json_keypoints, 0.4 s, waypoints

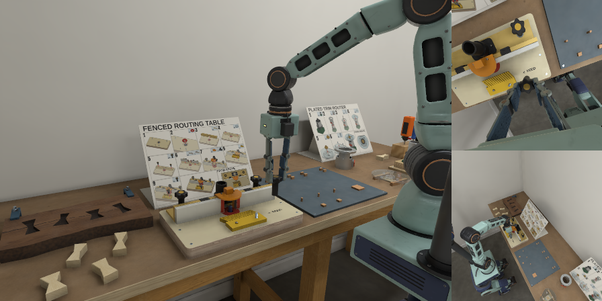R 363 187 156, 0 -1 -100, -11 -99 1, 33. Base. Camera -291 760 474, 82 -50 -28, -51 -86 2
{"arm": {"points": [362.7, 187.7, 275.9, 366.2, 213.2, 155.7, 360.2, 160.2, 156.1]}, "base": [0.0, 0.0, 0.000]}

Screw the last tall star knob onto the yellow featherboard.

{"arm": {"points": [350.7, 257.3, 257.7, 349.2, 267.4, 137.7, 352.9, 247.7, 137.7]}, "base": [0.0, -0.2, 0.000]}
